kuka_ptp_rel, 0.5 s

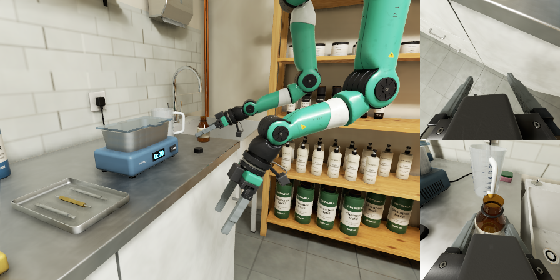R joints 17 -20 91 -3 -10 3, 339 -306 917, 84 -27 -47, -31 -95 -1, 55. L joints 0 -8 83 0 -47 0, 330 200 827, 48 0 -88, 0 -100 0, 80. Torso joints 439. Base. Camera 424 689 1160, -12 -96 -27, -99 13 -1

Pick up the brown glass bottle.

R: PTP_REL {A1 0.28, A2 -3.62, A3 10.54, A4 2.54, A5 -2.78, A6 -2.70}
R: GRIP(44.0)
